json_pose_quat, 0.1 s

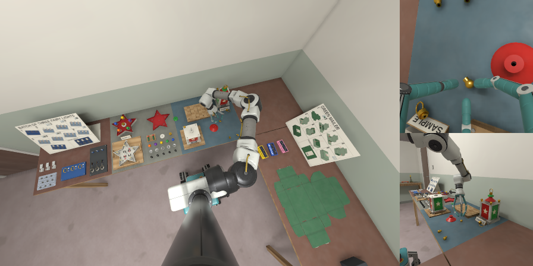R 525 -343 50, -19 -42 -89, 37 81 -46, 29, tips 0 -21 199, 18 10 199, -18 11 199. Base. Camera 39 -24 1143, 34 -10 -93, -28 -96 0
{"arm": {"position": [0.525, -0.343, 0.050], "rotation": [0.051, -0.205, -0.949, 0.234], "gripper": 0.029, "thumb": [0.000, -0.021, 0.199], "index": [0.018, 0.010, 0.199], "middle": [-0.018, 0.011, 0.199]}, "base": [0.000, 0.000, 0.000]}

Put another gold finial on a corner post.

{"arm": {"position": [0.525, -0.344, 0.048], "rotation": [0.055, -0.222, -0.945, 0.232]}}
